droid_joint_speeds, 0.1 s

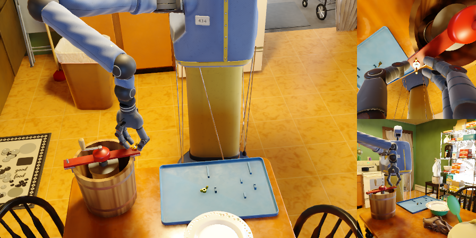R joints 114 51 -122 115 -71 8 -91, 686 -328 277, 1 1 -100, -46 -89 -1, 30, tips 0 -27 177, 15 25 178, -15 25 178. Torso joints 783. Base. Camera 1951 -16 1436, -77 -8 -63, -6 100 -5

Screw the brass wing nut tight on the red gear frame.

[0.00, 0.00, 0.00, 0.00, 0.00, 0.00, 0.00, 0.86, 0.000, 0.022, -0.021, 0.000, -0.004, -0.010, 0.000, -0.005, -0.010, 0.000, 0.000, 0.000, 0.00]
